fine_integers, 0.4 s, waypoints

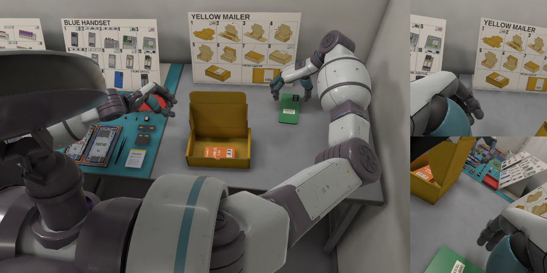R 802 -379 74, 0 1 -100, 6 100 1, 86, tips 21 5 153, 29 111 155, 6 112 155. L 663 48 133, 11 -63 -77, -98 -18 0, 36, tips 22 -30 153, 30 -86 155, 6 -86 155. Base. Camera -82 -286 986, 58 18 -79, 16 -98 -10
80242,-37927,7387,-992,-31371,-169,8589,2147,508,15337,2938,11092,15458,607,11182,15461,66327,4755,13288,19999,-16678,7213,3584,2159,-3006,15282,2970,-8643,15454,572,-8618,15459,0,0,0

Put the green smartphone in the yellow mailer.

80657,-38132,1397,-992,-31367,-171,8590,2153,475,15335,2941,11051,15458,606,11223,15459,66390,4734,13224,20002,-16677,7206,3601,2180,-3018,15283,2970,-8706,15422,582,-8593,15444,4,3,-2
